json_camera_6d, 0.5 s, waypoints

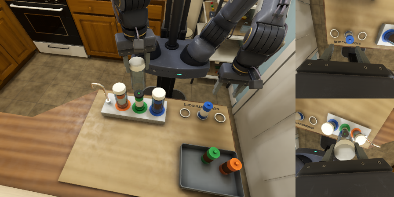R -37 -109 516, -1 58 81, -97 20 -15, 56. L 295 -23 566, -1 58 81, -99 -13 8, 64. Base. Camera 660, 1 -58 -81
{"right": {"position": [-0.037, -0.109, 0.516], "rotation": [0.255, 0.786, -0.563, -0.967, 0.203, -0.154], "gripper": 0.056}, "left": {"position": [0.295, -0.023, 0.566], "rotation": [-0.156, 0.801, -0.578, -0.988, -0.133, 0.083], "gripper": 0.064}, "base": [0.000, 0.000, 0.000]}

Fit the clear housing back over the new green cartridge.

{"right": {"position": [-0.037, -0.058, 0.589], "rotation": [0.255, 0.787, -0.562, -0.967, 0.203, -0.154], "gripper": 0.046}, "left": {"position": [0.295, -0.023, 0.566], "rotation": [-0.156, 0.801, -0.578, -0.988, -0.132, 0.083], "gripper": 0.064}, "base": [0.000, 0.000, 0.000]}
